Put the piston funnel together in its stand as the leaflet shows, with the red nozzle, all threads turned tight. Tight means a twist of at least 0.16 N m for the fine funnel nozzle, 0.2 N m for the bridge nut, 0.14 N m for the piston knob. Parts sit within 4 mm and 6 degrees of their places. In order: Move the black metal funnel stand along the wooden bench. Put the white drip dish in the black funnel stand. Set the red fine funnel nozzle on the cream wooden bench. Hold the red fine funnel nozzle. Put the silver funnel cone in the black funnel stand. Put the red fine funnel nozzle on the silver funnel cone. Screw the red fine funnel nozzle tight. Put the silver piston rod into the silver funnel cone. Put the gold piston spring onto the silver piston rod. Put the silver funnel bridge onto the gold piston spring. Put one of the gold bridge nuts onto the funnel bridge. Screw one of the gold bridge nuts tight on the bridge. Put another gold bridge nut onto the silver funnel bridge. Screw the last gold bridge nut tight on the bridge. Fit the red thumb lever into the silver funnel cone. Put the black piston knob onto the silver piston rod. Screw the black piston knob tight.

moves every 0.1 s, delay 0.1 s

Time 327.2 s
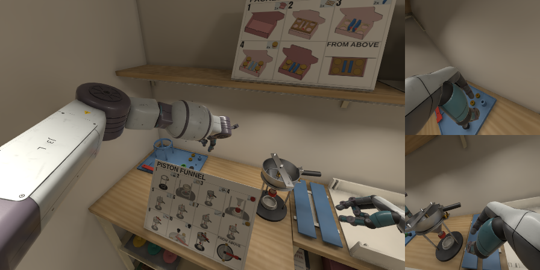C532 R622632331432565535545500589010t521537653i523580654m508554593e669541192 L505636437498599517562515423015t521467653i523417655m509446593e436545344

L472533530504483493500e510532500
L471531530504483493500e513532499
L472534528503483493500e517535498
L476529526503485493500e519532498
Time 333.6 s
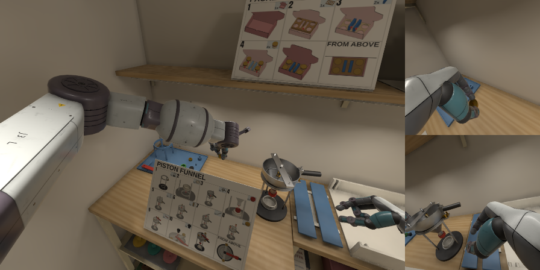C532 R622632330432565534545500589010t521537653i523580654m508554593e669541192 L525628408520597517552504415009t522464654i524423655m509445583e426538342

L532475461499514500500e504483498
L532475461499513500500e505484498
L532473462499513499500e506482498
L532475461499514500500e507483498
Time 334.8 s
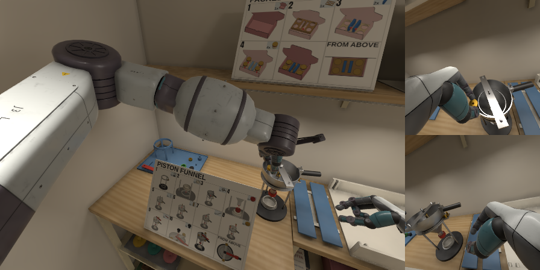C532 R622632331432565535545500589010t521537653i523580654m508554593e669541192 L566604359525597503501503400009t522464654i524423655m509445583e441520340

L529500471500506499500e526501500
L519501481500504500500
L509501491
hold
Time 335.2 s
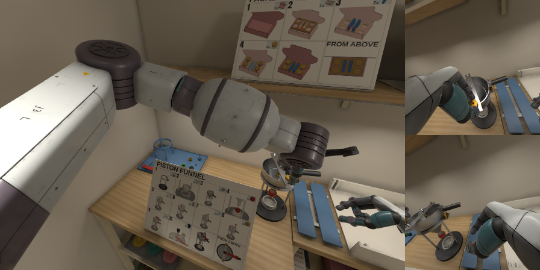C532 R621632331432565535545500589010t521537653i523580654m508554593e669541192 L577604348525597501493503400009t522464654i524423655m509445583e451520340

hold
L499500500500501499500
hold
hold
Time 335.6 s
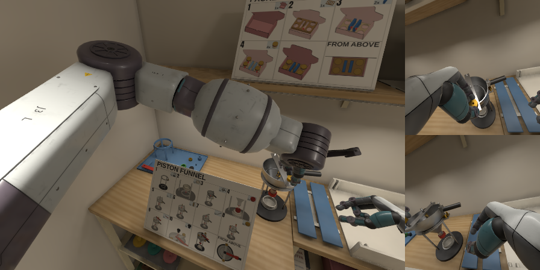C532 R622632331432565535545500589010t521537653i523580654m508554593e669541192 L577604348525597501493503400009t522464654i524423655m509445583e452520340

L501501501
L502502502
L502503502499500500500
L501503501
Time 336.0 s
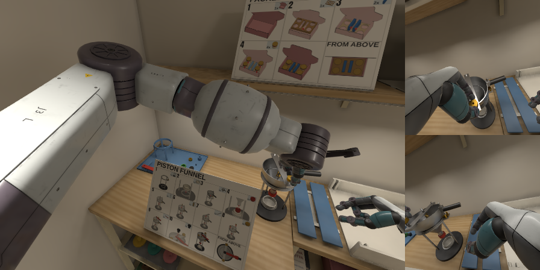C532 R622632331432565535545500589010t521537653i523580654m508554593e669541192 L577604348526597501493503400009t522464654i524423655m509445583e452521340

hold
L500501500
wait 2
L500501500
L500502500
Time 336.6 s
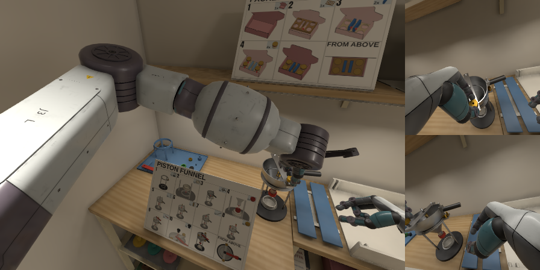C532 R622632331432565535545500589010t521537653i523580654m508554593e669541192 L578605348526597500493502400009t522464654i524423655m509445583e452522341

L500503500
hold
L500501500
hold
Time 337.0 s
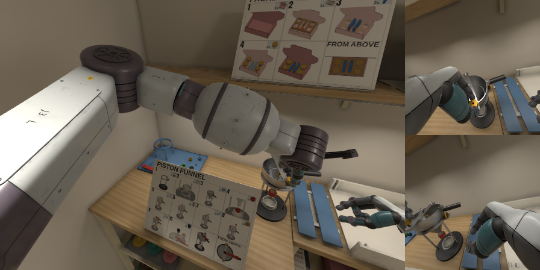C532 R622632331432565535545500589010t521537653i523580654m508554593e669541192 L578606348526597500493502400009t522464654i524423655m509445583e452522341

L500501500
L500501500
L500501500
L500501500
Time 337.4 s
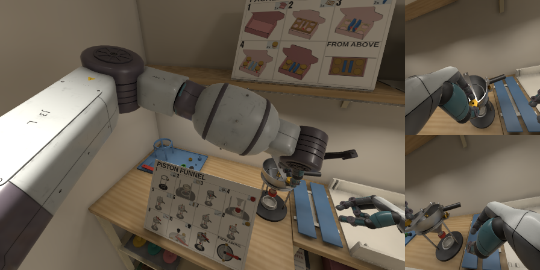C532 R622632331432565535545500589010t521537653i523580654m508554593e669541192 L578607348526597500493502400009t522464654i524423655m509445583e452523341

L500501500
L500502500
hold
L500502500
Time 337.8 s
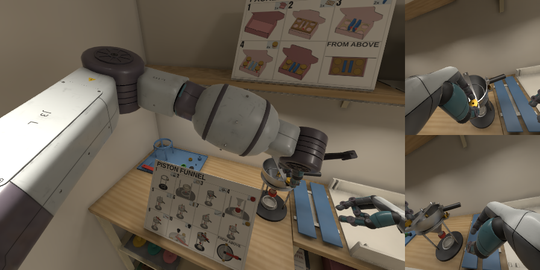C532 R622632331432565535545500589010t521537653i523580654m508554593e669541192 L578607348526597500493502400009t522464654i524423655m509445583e452523341

hold
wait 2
L500500500500505500500t501492498
L500500501500511500500m500500499e489498500
L500500501500516500500m500499498
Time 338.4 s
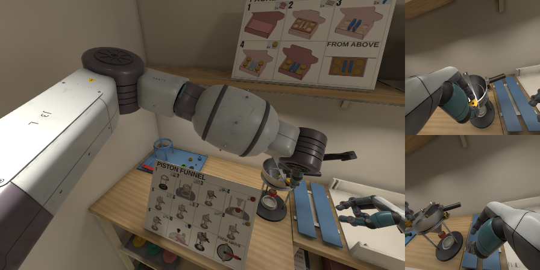C532 R622632331432565535545500589010t521537653i523580654m508554593e669541192 L578607348526597499490502400009t522464654i524424655m509445583e452524341

L500500502500518500500t500493498
L500500502500519499500i501507498
L501500502500520499500e481501500
L501500502499520499500
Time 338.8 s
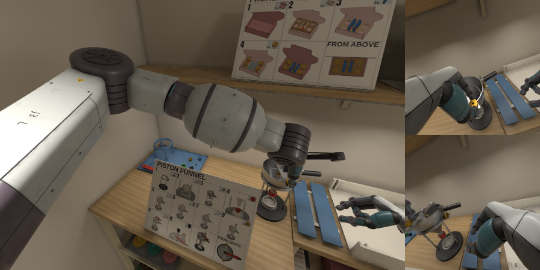C532 R622632331432565535545500589010t521537653i523580654m508554593e669541192 L578608348524597494467502406009t522464653i524424655m509444581e445524341

L501499501499520500500
L501500501499520499500
L501500501500520499500e490498499
L500500501500519499500
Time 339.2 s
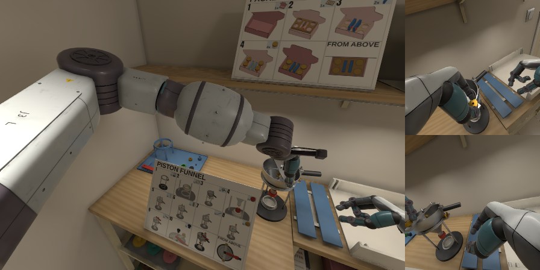C532 R622632331432565535545500589010t521537653i523580654m508554593e669541192 L578608348521597487442502419009t522464653i524424655m509444581e440524341

L501499501500519499500
L501500501499519499500
L501500501499520500500
L501499501499520500500e499509502
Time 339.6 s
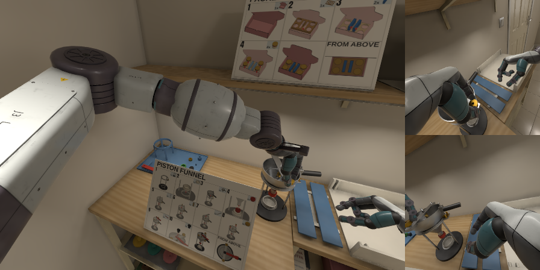C532 R622632331432565535545500589010t521537653i523580654m508554593e669541192 L578608348517597482422502438009t522464653i524424655m509444581e437523341

L502499501500519499500
L502500501500519499500
L501500501500519500500e500531505
L501499501499518500500
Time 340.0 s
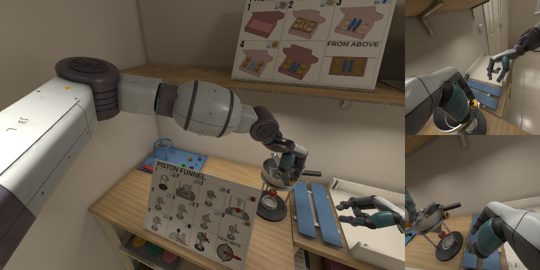C532 R622632330432565535545500589010t521537653i523580654m508554593e669541192 L578608348511597478408502461009t522464653i524424655m509444581e437530342

L501499500499515499500
L501500499499509499500
hold
hold
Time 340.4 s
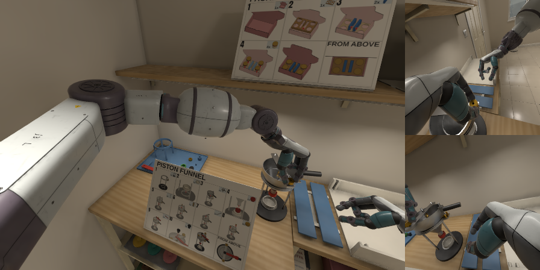C532 R622632330432565534545500589010t521537653i523580654m508554593e669541192 L578608348507597476402502481009t522464653i524424655m509444581e437540343

hold
L500500500t500494499i501505499
Lt500498500i500502500
Lt500501500i500499500
hold
Lt500501500
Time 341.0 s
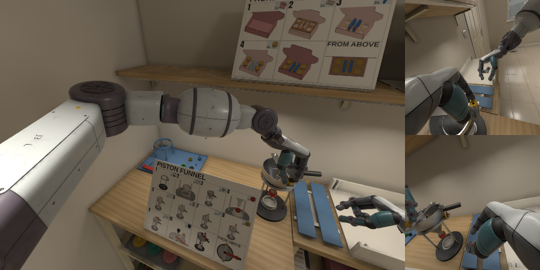C532 R622632331432565535545500589010t521537653i523580654m508554593e669541192 L578608348507597475402502481012t522465653i524422655m509444581e437541343

Lt500501500i500499500
Lt500503500i499497500
Lt500504500i499496500
Lt500502500i499496500m500500502
Lm500499504
Lt500498500m500501508
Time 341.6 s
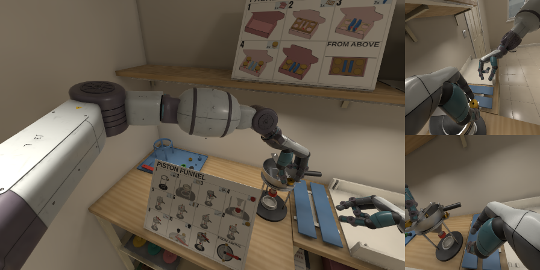C532 R622632331432565535545500589010t521537653i523580654m508554593e669541192 L578608348507597475402502481017t522469653i523418655m509444582e437541343

hold
Lm499500503
Lm499500503
hold
L500498500e501494499
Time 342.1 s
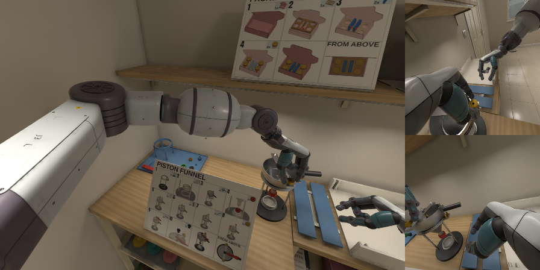C532 R622632331432565535545500589010t521537653i523580654m508554593e669541192 L578608348507597475402502481016t522467653i523417655m508445589e437541343

L500496500m500500502e501492499
L499491500m500500502e499492499
L496492499500500501500e496496500
L493492499e493496499
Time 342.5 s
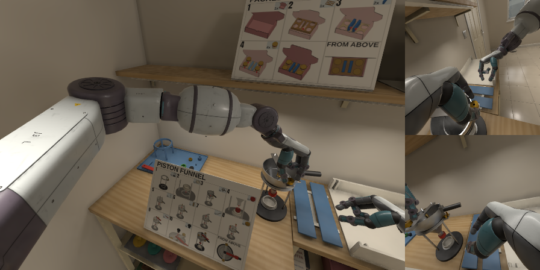C532 R622633331432565535545500589010t521537653i523580654m508554593e669541192 L578606349507597475402502481015t522467653i523417655m508446592e437538343

L491495499e491497499
L491498499e491498499
L494501499
L497500499
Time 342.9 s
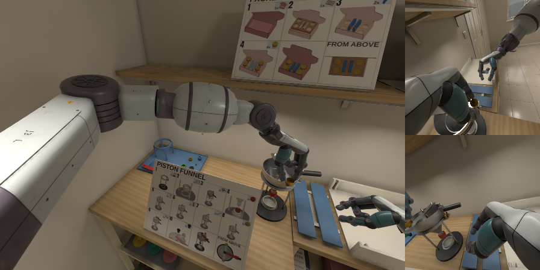C532 R622632331432565535545500589010t521537653i523580654m508554593e669541192 L575604348506597476402502481015t522467653i523417655m508446593e434537343

hold
hold
hold
L500500500500500498500
L499501500501500495500
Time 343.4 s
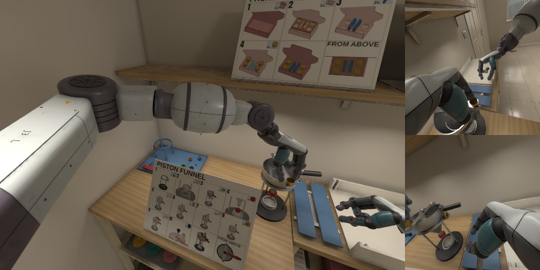C532 R622632330432565535545500589010t521537653i523580654m508554593e669541192 L574604348506597476402502481015t522467653i523417655m508446593e433537343

L498503500502500492500
L497504500502500489500
L497505500502500487500
L496505500502500487500
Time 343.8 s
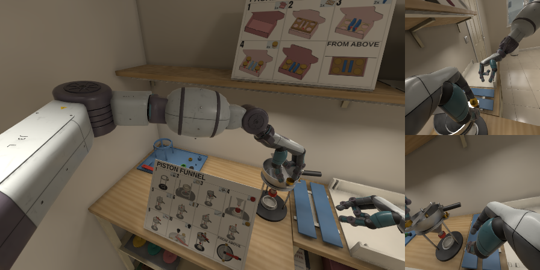C532 R622632330432565535545500589010t521537653i523580654m508554593e669541192 L574604348516596478402512481015t522467653i523417655m508446593e428542342

L497503499502500489500
L499502500502499493500e489509497
hold
L501501500500500499500
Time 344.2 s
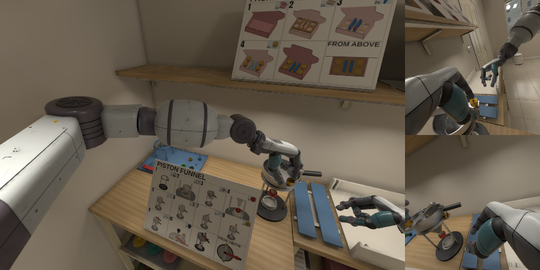C532 R622632330432565535545500589010t521537653i523580654m508554593e669541192 L574606348530593480405527482015t522467653i523417655m508446593e421549341

L500502500
hold
hold
hold
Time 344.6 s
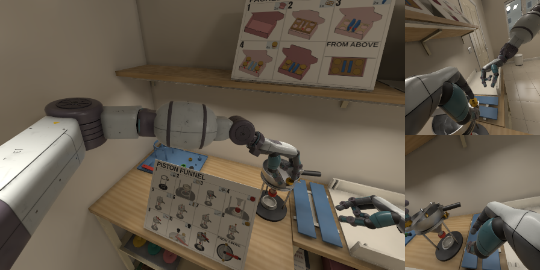C532 R622633331432565535545500589010t521537653i523580654m508554593e669541192 L574606348531593481406528482015t522467653i523417655m508446593e420550341

L499501499
hold
L499501500
L499502500
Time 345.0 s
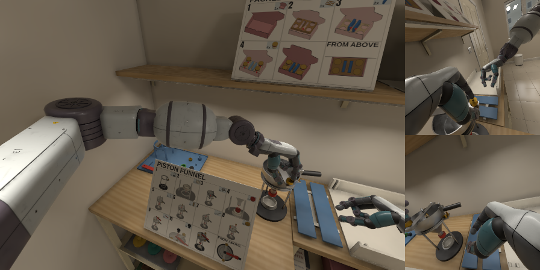C532 R622633331432565535545500589010t521537653i523580654m508554593e669541192 L574606348531593480406528482015t522467653i523417655m508446593e420550341

L499502497
L499501494
L498500494i500501499
L496500494e496495499
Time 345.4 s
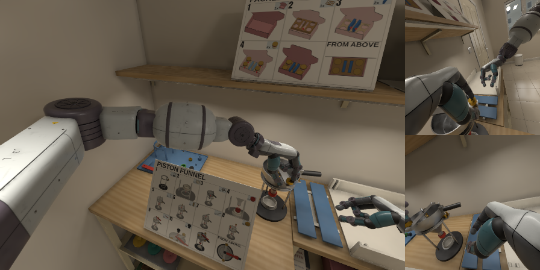C532 R622633331432565535545500589010t521537653i523580654m508554593e669541192 L573607347531593480406528482016t522467653i522416656m508445593e420550341

L494500495e495496499
L493500497i501504499e494497499
L492500500
L492500502i501506499
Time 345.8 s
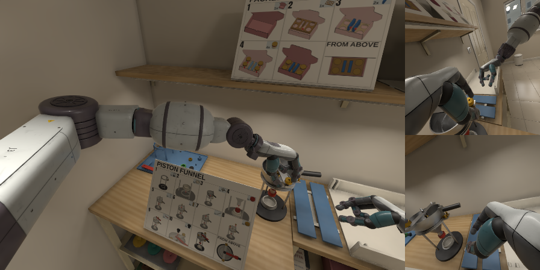C532 R622633331432565535545500589010t521537653i523580654m508554593e669541192 L572607345531593481406528482017t522467653i522413655m508445593e418548341

L493499506i500507499
L494500508i500509498
L495500510i499509498
L498501510i499509498
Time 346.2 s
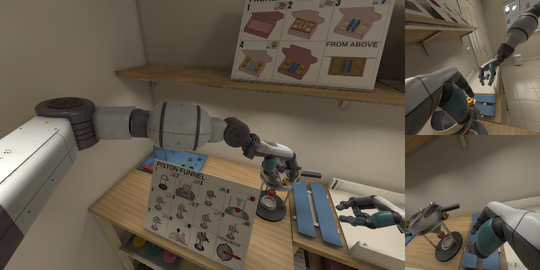C532 R622632331432565535545500589010t521537653i523580654m508554593e669541193 L570607346531593480406528482017t522467653i524414655m508445593e416550341

L500501510
L502500507i500509498
L504500504
L506500502
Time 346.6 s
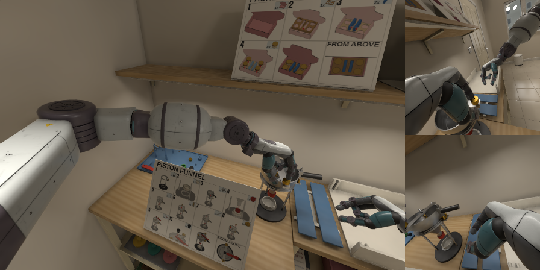C532 R622632331432565535545500589010t521537653i523580654m508554593e669541192 L570607349531593480406528482015t522467653i523418654m508445593e416551340

L506500501
L506500499i499502500
L505500496i499499501
L505501495i499498501e504494501
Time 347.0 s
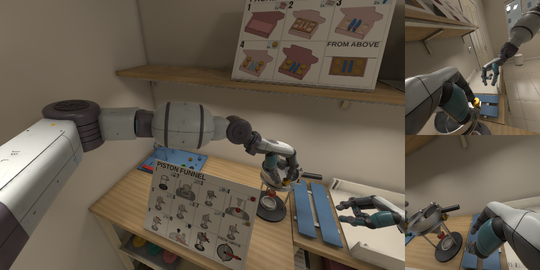C532 R622632331432565535545500589010t521537653i523580654m508554593e669541192 L572607349531593480406528482012t522467654i524423653m508445593e419551341

L503501496i498497501
Li498497501
Li499496500
hold
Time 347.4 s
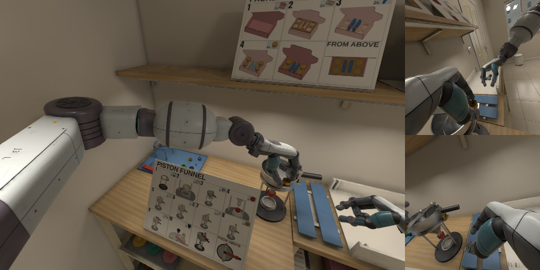C532 R622632331432565535545500589010t521537653i523580654m508554593e669541192 L574607348531593480406528482014t522467654i523420655m508445593e420550341

Lt500499500i500499500
L500498500t500501500i500498500
L500496500
L501494500499496503500
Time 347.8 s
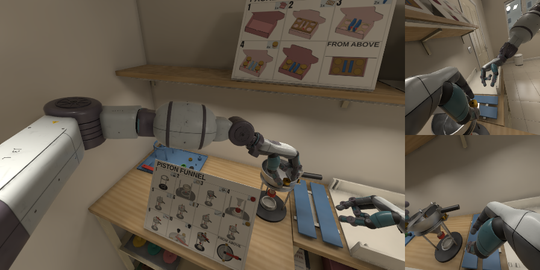C532 R622632331432565535545500589010t521537653i523580654m508554593e669541192 L574607348531593480406528482015t522467654i523418655m508445593e420550341

L501493501497491506500
L503493500497487508500
L503496500496485510500e518451498
L504497500496485510500e522453497
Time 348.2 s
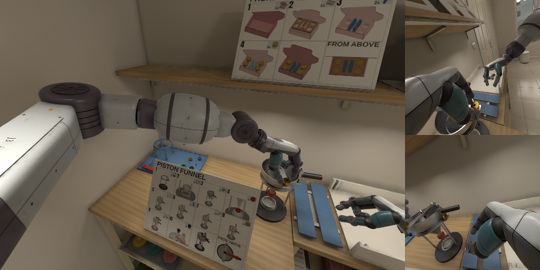C532 R622632331432565535545500589010t521537653i523580654m508554593e669541192 L574604348527594480407521471016t522468654i523417655m508445593e423539341

L503496502496484510500e522459496
L502498501497484510500
L501498501498483508500
L500499500499482505500
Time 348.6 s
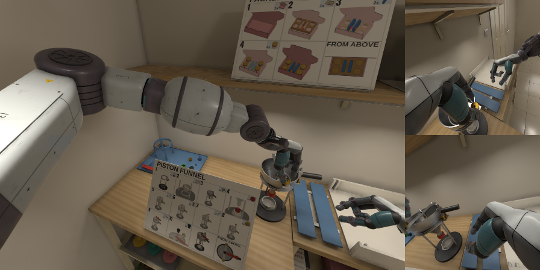C532 R622632331432565535545500589010t521537653i523580654m508554593e669541192 L574603348518596480414506450016t522468654i523417655m508445593e431522340

L499501499500481502500
L499502498500481501500e507492498
L499501499500480500500
L500501499500480500500
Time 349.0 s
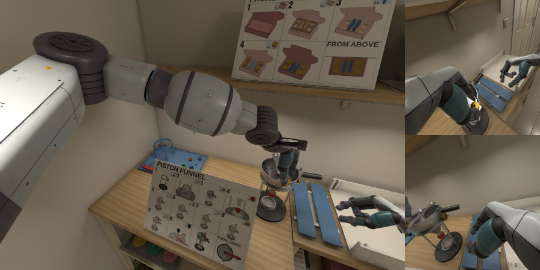C532 R622632331432565535545500589010t521537653i523580654m508554593e669541192 L574604348519597483430501429016t522468654i523417655m508445593e435517339

L500503498500481501500e511500501
L500503499501481501500
L500501499501481501500
L499503498500480501500e517498501
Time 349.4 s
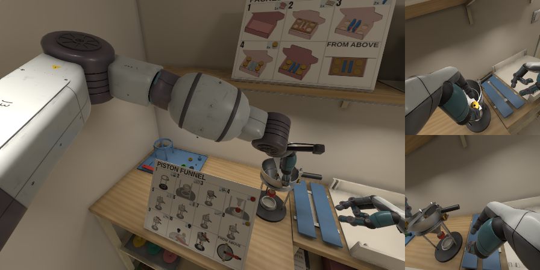C532 R622633331432565535545500589010t521537653i523580654m508554593e669541192 L574604349523597489452502412016t522468654i523417655m508445593e439517339

L499502498500480501500
L500503498500481501500
L500502499500481501500e522497499
L500503498500480501500
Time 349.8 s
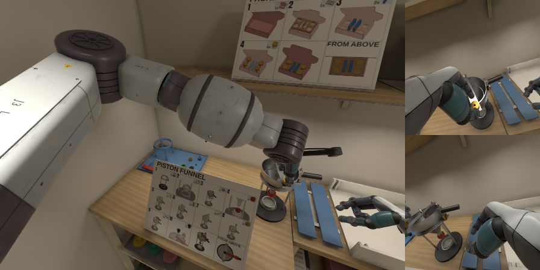C532 R622632331432565535545500589010t521537653i523580654m508554593e669541192 L574605348526597496478502403016t522468654i523417655m508445593e445516339

L500503498501480501500
L500504497500481501500
L500504498500481501500e526499498
L500504499500480501500e527499497
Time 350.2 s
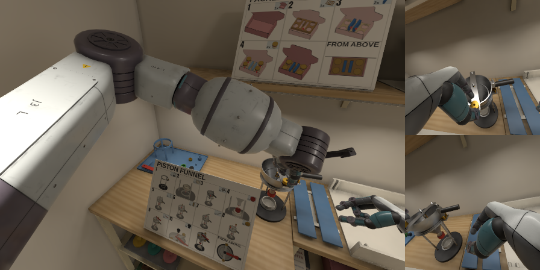C532 R622632331432565535545500589010t521537653i523580654m508554593e669541192 L574606348526596503505502400016t522468654i523417655m508445593e454516339

L500504498500480502500e528500497
L501503498500481502500e526503497
L501504498500482501500
L501502499500486501500
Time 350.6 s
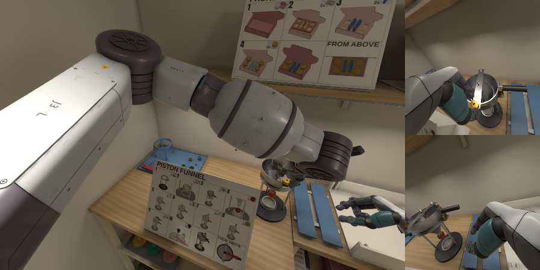C532 R622632330432565534545500589010t521537653i523580654m508554593e669541192 L574607348524597510533502405016t522468654i523417655m508445593e464517338

L500503499499490501500
hold
L499501500500498500500
hold
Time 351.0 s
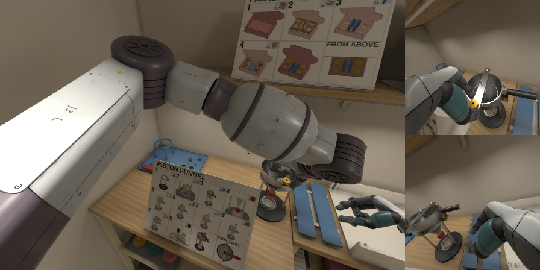C532 R622632331432565535545500589010t521537653i523580654m508554593e669541192 L574608348522597513546502411016t522468654i523417655m508445593e469519338

L500500499
hold
hold
L501500501t500495500i500503500
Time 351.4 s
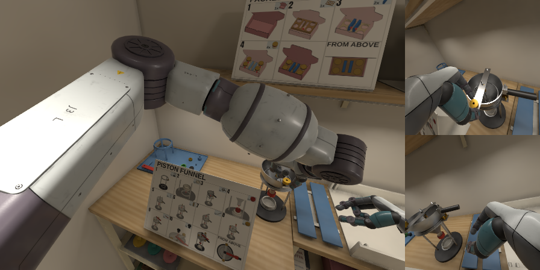C532 R622632331432565535545500589010t521537653i523580654m508554593e669541192 L574608348522597514547502412016t522468654i523417655m508445593e470519338

L502500501t499494500i500504500
Lt499494500i500504500
Lt500500499i500504500
Li501504500
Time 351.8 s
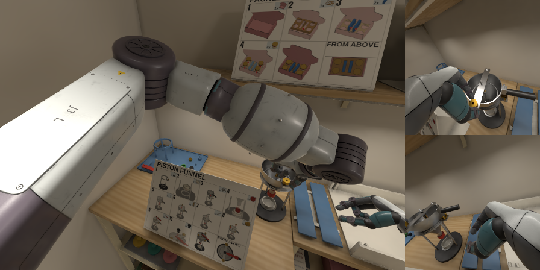C532 R622632331432565535545500589010t521537653i523580654m508554593e669541192 L574608348522597513547502412011t521464654i523420655m508445593e470519338

L500501501500501500500i501504500
L500500501500508500500i499500500e492495500
L500500501500516500500t501495499i500502499m500500499
L499499501500522500500t501493499i500504499m500501496
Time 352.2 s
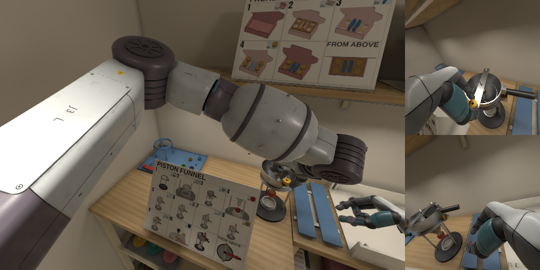C532 R622633331432565535545500589010t521537653i523580654m508554593e669541192 L574608348522597513543502410011t521466653i524423655m508445593e469518337

L498501501500526500500i501505499e468498504
L499500502500528499500m500500496
L499500502499529499500m500500496e464500503
L499501502499529499500t499495499m500500496
